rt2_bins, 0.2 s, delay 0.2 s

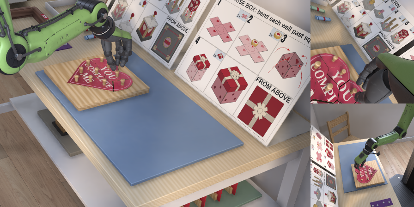R 524 -204 74, 4 -13 -99, 100 6 3, 14, tips 15 32 125, 24 61 125, 6 61 125, -10 41 61. Base. Camera -519 -1012 795, 71 45 -54, 58 -81 9

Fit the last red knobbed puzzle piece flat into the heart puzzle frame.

0 109 122 152 137 129 107 174 128 128 128 128 128 128 128 128 128 128 128 128 128 128 128
